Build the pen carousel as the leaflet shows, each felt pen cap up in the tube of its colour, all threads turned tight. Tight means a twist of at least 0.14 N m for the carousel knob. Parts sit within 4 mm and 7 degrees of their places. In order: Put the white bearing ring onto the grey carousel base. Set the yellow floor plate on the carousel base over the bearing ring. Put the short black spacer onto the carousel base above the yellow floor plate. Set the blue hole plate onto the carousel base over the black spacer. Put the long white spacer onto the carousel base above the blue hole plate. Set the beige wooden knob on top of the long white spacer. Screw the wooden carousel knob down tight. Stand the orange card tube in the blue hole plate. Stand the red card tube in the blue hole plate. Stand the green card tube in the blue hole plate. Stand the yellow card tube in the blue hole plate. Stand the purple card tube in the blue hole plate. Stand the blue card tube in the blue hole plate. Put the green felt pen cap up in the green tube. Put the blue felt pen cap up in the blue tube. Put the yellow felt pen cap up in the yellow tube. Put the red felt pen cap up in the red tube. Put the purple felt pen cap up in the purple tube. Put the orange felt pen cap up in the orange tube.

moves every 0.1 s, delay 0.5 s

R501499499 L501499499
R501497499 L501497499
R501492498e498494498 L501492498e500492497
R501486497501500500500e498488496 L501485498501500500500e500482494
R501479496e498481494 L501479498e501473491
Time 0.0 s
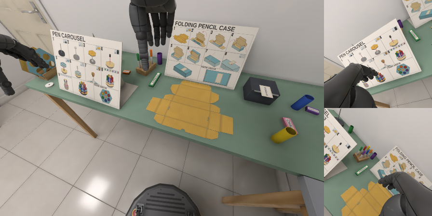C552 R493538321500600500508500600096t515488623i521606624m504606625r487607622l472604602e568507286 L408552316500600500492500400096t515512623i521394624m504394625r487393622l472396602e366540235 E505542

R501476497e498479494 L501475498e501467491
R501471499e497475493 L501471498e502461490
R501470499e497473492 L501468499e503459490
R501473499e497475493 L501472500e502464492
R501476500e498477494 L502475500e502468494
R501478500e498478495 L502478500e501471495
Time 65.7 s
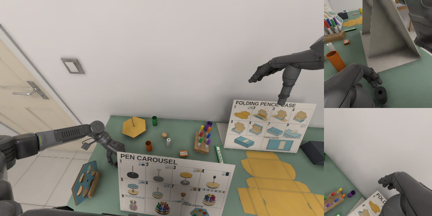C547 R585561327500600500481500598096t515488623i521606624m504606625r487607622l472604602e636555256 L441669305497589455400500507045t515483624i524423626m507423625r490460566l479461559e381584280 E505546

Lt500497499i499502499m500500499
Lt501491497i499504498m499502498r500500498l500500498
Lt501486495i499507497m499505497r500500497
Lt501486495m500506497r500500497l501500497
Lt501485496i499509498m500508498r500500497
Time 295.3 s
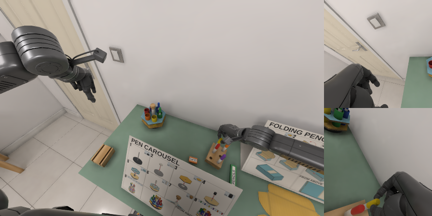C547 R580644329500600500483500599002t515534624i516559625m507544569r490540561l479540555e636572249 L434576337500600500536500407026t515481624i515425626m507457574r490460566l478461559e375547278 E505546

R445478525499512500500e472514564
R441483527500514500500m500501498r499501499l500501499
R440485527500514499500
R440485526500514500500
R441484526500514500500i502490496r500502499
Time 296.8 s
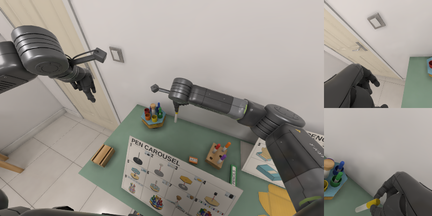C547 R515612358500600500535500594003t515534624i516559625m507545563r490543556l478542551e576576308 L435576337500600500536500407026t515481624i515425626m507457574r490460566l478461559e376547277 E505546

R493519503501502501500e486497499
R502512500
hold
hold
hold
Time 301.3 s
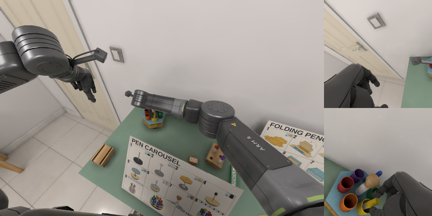C547 R489638369501600501554499584010t515530624i516564625m507545564r490543556l478542551e544577308 L435576337500600500536500407026t515481624i515425626m507457574r490460566l478461559e376547278 E505546

R516460492m500500502r500500502
R531459486m500501502r500500501l500500501e538479508
R544462480500499500500
R554467475
R556470473499499500500
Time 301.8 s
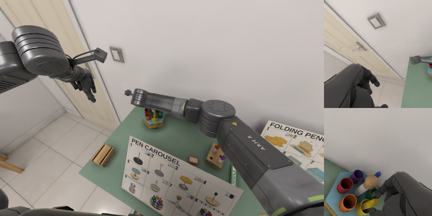C547 R489633369501600501554499584011t515528624i515566625m506542572r490540564l479539558e546574309 L435576337500600500536500407026t515481624i515425626m507457574r490460566l478461559e376547278 E505546

R557470473e558486491
R556471473499499500500e558485486
R556470473e557477482
R557471473499499500500e557472477
R557471474e555475472
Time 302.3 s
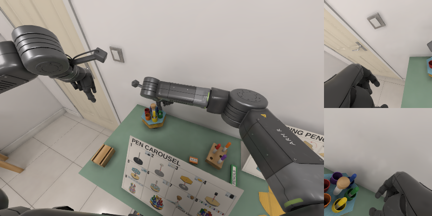C547 R507615361501600501553498585011t515528624i515566625m506543574r490540566l479539560e571566310 L435576337500600500535500407026t515481624i515425626m507457574r490460566l478461559e376547278 E505546

R557472473499499500500e553484467
R557471473e552488462
R557471473499499500500e550489457
R557470473e546488453
R557471473499499500500
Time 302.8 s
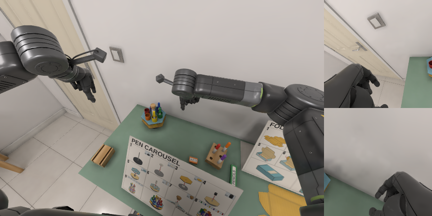C547 R534601349500600501552499586012t515528624i515566625m506543574r490540566l479539560e600556301 L435576337500600500536500407026t515481624i515425626m507457574r490460566l478461559e376547277 E505546

R554472475
R549475477
R543477480500499500500
R535482483
R525486488
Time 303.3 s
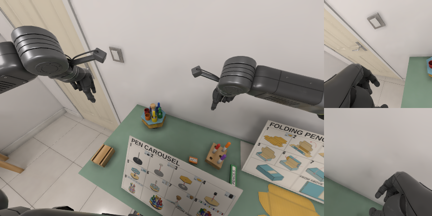C547 R562587336500600501550499586012t515528624i515566625m506543574r490540566l479539560e623550280 L434576337500600500536500407026t515481624i515425626m507457574r490460566l478461559e375547278 E505546

hold
hold
hold
hold
hold
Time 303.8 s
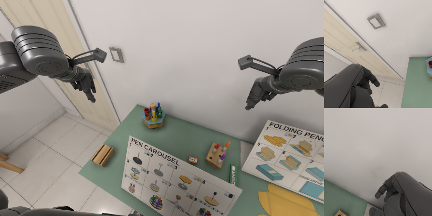C547 R583577327500600501549500587012t515528624i515566625m506543574r490540566l479539560e634550260 L434576337500600500536500407026t515481624i515425626m507457574r490460566l478461559e375547278 E505546

hold
hold
hold
hold
B500499496
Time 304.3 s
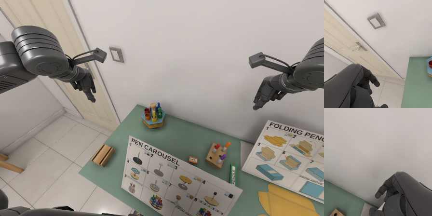C547 R585576326500600500549500587012t515528624i515566625m506543574r490540566l479539560e634550259 L434576337500600500536500407026t515481624i515425626m507457574r490460566l478461559e375547278 E505546

B499495483
B497489466
B495483449
R504500498 B494478437
B493476431
B493477431
B494479437
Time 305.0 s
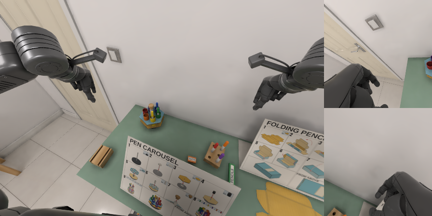C547 R585576326500600500549500587012t515528624i515566625m506543574r490540566l479539560e636550259 L435576337500600500536500407026t515481624i515425626m507457574r490460566l478461559e376547277 E505546

B495484449
B497489465
B499495484
hold
hold
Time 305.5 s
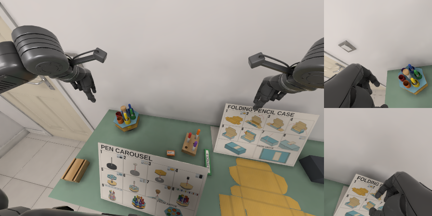C547 R584576326500600500549500587012t515528624i515566625m506543574r490540566l479539560e633550260 L434576337500600500535500407026t515481624i515425626m507457574r490460566l478461559e374547278 E505546

hold
hold
hold
L513505499500504500500t501499501i500503500
L525512500500509500500t501496501i500506500
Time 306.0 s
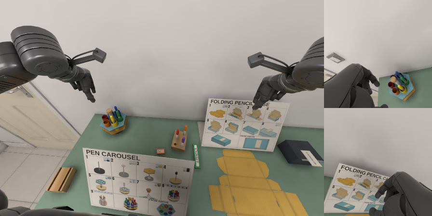C547 R584576326500600500549500587012t515528624i515566625m506543574r490540566l479539560e634550260 L434576337500600500536500407026t515481624i515425626m507457574r490460566l478461559e375548278 E505546

L539521501500514500500t500495500i500506500
L547526502500518500500t500495500i500505500
L554529503500520500500t500496499i500504499r500500499
L557530502500521500500t501491498i501509498m500500498r500499498l501499498e525506532
L558530502500521499500t500499500i500502500m499500501r500499500l501500500
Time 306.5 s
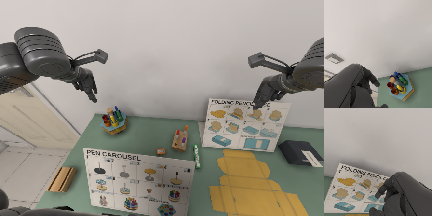C547 R585576326500600500549500587012t515528624i515566625m506543574r490540566l479539560e634550260 L439578337500600500531500405023t515480625i515428626m507457574r490460566l478461559e376548280 E505546

L558531501500522499500t500496499i500504499m499500500r500500499l500500499
L557530502500522499500t499503501i499496501m500500502r500500501l500500501
L557530502501522500500e535513529
L557530502501521500500r500500501
L558531502501521499500
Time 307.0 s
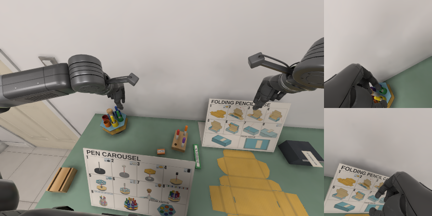C547 R585576326500600500549500587012t515528624i515566625m506543574r490540566l479539560e634550260 L465593339499600500498500400010t516471623i516437625m506457573r490459565l479461558e387551295 E505546

L557531502500521499500i500499500
L556531502500521499500
L555532502500521499500e541518516
L552534502501520499500e541517513
L543538502501517500500
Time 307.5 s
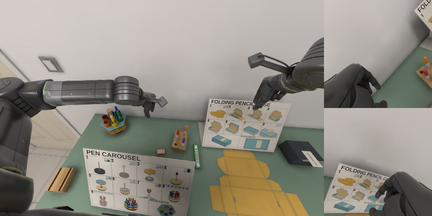C547 R585576326500600500549500587012t515528624i515566625m506543574r490540566l479539560e634550260 L493608340499600500462500408014t515474624i515433626m507457575r490460566l479461559e404558309 E505546

L532540501501512499500
L517536501501506499500
L504529501
L498517501
L498506499500500499500
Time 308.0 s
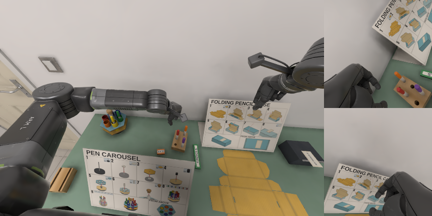C547 R584576326500600500549500587012t515528624i515566625m506543574r490540566l479539560e634550259 L520625341499600500433499426015t515474624i515432626m507457575r490460566l479461559e424568317 E505546

hold
hold
L499499500
L498503500
L497511501500500501500
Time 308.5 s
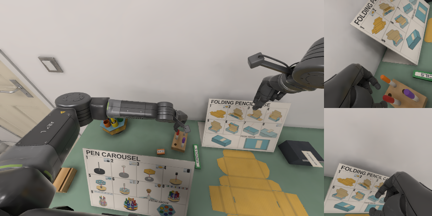C547 R584576326500600500549500587012t515528624i515566625m506543574r490540566l479539560e634550260 L524638342500600500429500430015t515474624i515432626m507457575r490460566l479461559e429576316 E505546

L496518501
L498520500e503510498
L499516499e503506499
hold
hold
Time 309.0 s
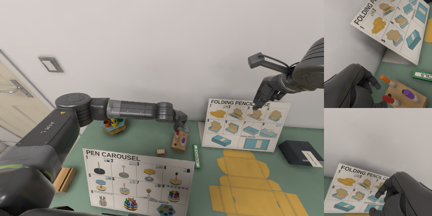C547 R584576326500600500549500587012t515528624i515566625m506543574r490540566l479539560e634550260 L524639342500600500429500430015t515474624i515432626m507457575r490460566l479461559e428577316 E505546

hold
hold
hold
L498499499
L497498499
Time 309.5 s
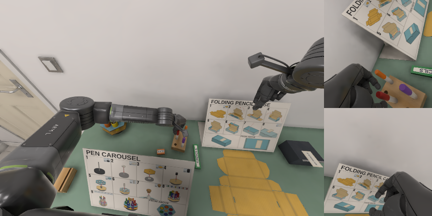C547 R584576326500600500549500587012t515528624i515566625m506543574r490540566l479539560e634550260 L524646342499600500429499430015t515474624i515432626m507457575r490460566l479461559e429579316 E505546

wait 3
Lt500497500i500503500
Lt500495500i500505500
Lt500495500i500506500
Lt500495500i500506500
Lt500496500i501506500
Lt500496500i501506500
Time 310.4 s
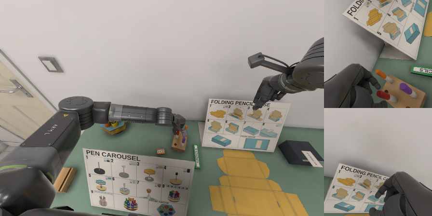C547 R584576326500600500549500587012t515528624i515566625m506543574r490540566l479539560e634550260 L523645342499600500429500430014t515474624i515433626m507457575r490460566l479461559e429579316 E505546

Lt500499499i500502499
Lt501494498i501506498m500500499r500500499l500500499
Lt501490497i502509497m500500497r500500497l500500497
Lt501488496i502511496
Lt501489497m500500497r500500497l501499497
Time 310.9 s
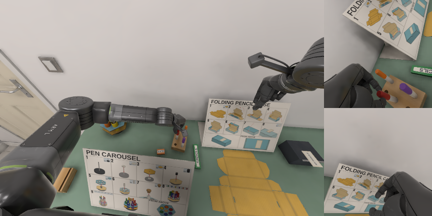C547 R584576326500600500549500587012t515528624i515566625m506543574r490540566l479539560e634550260 L523645342499600500429500430004t515468625i516441626m507457575r490460566l479461559e429579316 E505546

Lt501489497i501511496m500500497r500500497
L499497499m500500497r500500497l501499498
L499487499m500500497r500500497l500500498
L499475499
L499466499m500500497r500499497l500500498
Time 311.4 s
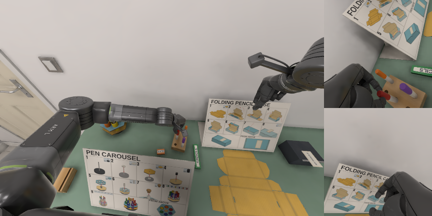C547 R584576326500600500549500587012t515528624i515566625m506543574r490540566l479539560e634550260 L523646342499600500429500430002t515466624i516442625m507457572r490460563l479460556e429579316 E505546

L498461499
L498454500m500500497l500499498e498471505
L497446500500499500500m500500497r499499498
L492440501500497500500
L484439502500495501500
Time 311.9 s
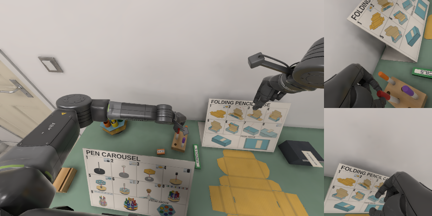C547 R584576326500600500549500587012t515528624i515566625m506543574r490540566l479539560e634550260 L523638342499600500429500430003t515467624i516442625m507457567r490460559l479460553e428575316 E505546

L472443506500491501500m500499499r500498499l500499500
L461450508500487500500e471470491
L450462511500484500500
L443473512500482500500
L438484514500480500500
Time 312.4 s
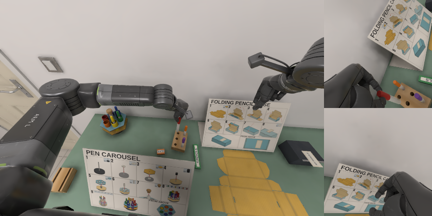C547 R584576326500600500549500587012t515528624i515566625m506543574r490540566l479539560e634550259 L520612343499600500431500427003t515467624i516442625m507456564r490458556l478459551e424560318 E505546

L436492514500478500500
L437496514500478500500e463498477
L436498514500478500500e464498475
L437499514500479501500e467500475
L436500514500479501500e471501475
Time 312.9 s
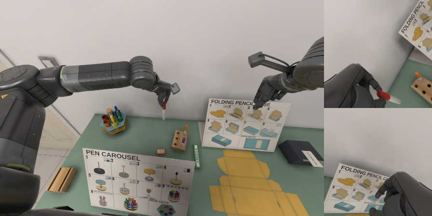C547 R584576326500600500549500587012t515528624i515566625m506543574r490540566l479539560e634550260 L496595348499600500454500411003t515467624i516442625m507455563r490457556l478458551e407551311 E505546

L437500514500479501500e473502475
L437498514500479500500e477500476
L437498514500478500500
L436499515500478500500
L436500514500479500500
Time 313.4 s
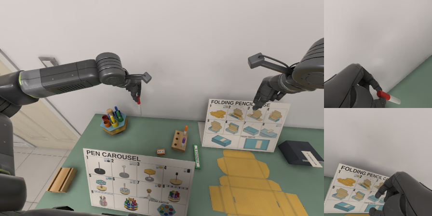C547 R585576326500600500549500587012t515528624i515566625m506543574r490540566l479539560e634550259 L466594355499600500489500401003t515467624i516442625m507455563r490457556l478458551e390551298 E505546

L437503514500479501500
L440511513500480501500
L444521513500481501500e492504488
L457535509500485500500
L471542506501490500500
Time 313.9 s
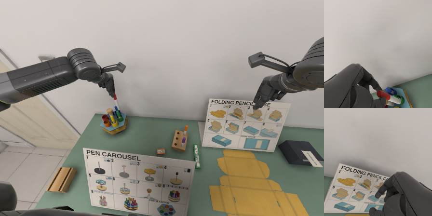C547 R585576326500600500549500587012t515528624i515566625m506543574r490540566l479539560e634550260 L434594362500600499525499403003t515467624i516442625m507455563r490457556l478458551e380552287 E505546

L486541502501495500500
L495532501
L500517500
L501506499500500501500
hold
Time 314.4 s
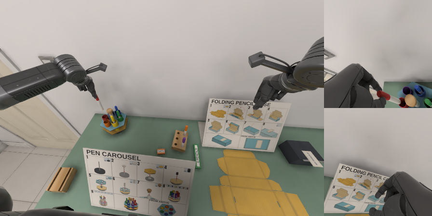C547 R585575326500600500549500587012t515528624i515566625m506543574r490540566l479539560e634550260 L410607368500600499551499414003t515467624i516442625m507455563r490457556l478458551e377556282 E505546

hold
hold
L500498499
hold
L501498499
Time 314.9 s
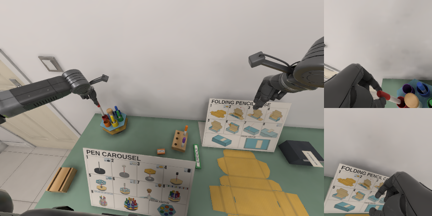C547 R585575326500600500549500587012t515528624i515566625m506543574r490540566l479539560e634550260 L409616368499600499553500415003t515467624i516442625m507455563r490457556l478458551e377559282 E505546

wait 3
L499504499500500499500
L498511499501500498500
L498521499
L499527499
L500530499
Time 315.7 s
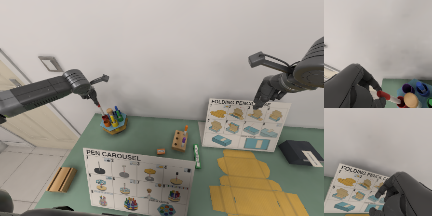C547 R585575326500600500549500587012t515528624i515566625m506543574r490540566l479539560e634550260 L409615368499600499553500415003t515467624i516442625m507455563r490457556l478458551e377559282 E505546

L500530500
L500528499
L501524499e504505505
L501516499
L500508499
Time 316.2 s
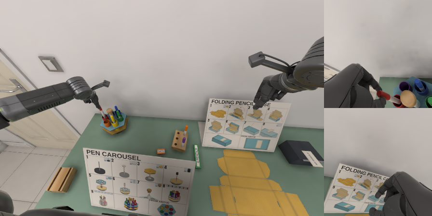C547 R585575326500600500549500587012t515528624i515566625m506543574r490540566l479539560e634550260 L408626368501600500553500415003t515467624i516442625m507455563r490457556l478458551e377562282 E505546

L500503499
L500500499
hold
hold
Lt501494498i501505498
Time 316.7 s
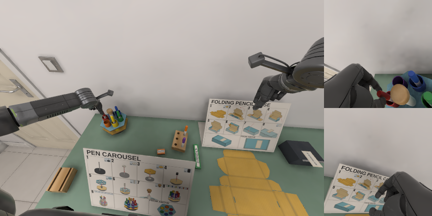C547 R585576326500600500549500587012t515528624i515566625m506543574r490540566l479539560e634550260 L409637368501600500553500415003t515467624i516442625m507455563r490457556l478458551e379565283 E505546

Lt500499500i500501500
Lt500501500i500499500
Lt500502500i500499500
Lt500502500i500498500
Lt500503500i500498500
Lt500504500i499495500m500500503r500502504l501502502
Lt500502500m500501504r500501503l500501503
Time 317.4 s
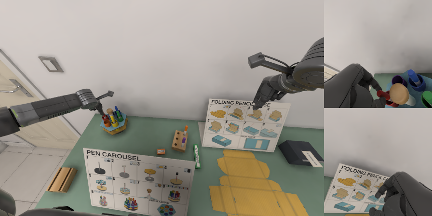C547 R585576326500600500549500587012t515528624i515566625m506543574r490540566l479539560e634550260 L408637368501600500553500415005t515467624i516440626m507455563r490457556l478458551e379565284 E505546

Lt500501500m499501508r500502507l501502505
Lr500501504l500501503
L502492499500501500500m500499504r500500504
L506480498500502500500m500500502r500500502l500500502
L519471495499508500500m500500502r500500502
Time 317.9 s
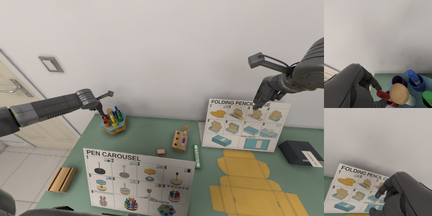C547 R585576326500600500549500587012t515528624i515566625m506543574r490540566l479539560e634550260 L408637368501600500553500415011t515472624i515436626m507456565r490458558l478459552e379565284 E505546

L536469491497515499500m500500502r500500502
L552471488496522499500m500500502r500500502l500500502
L560474486496525499500r500501501e506490510
L562477486496526500500r500501501l501500501e510491515
L563480485496527499500l501501501e513491518
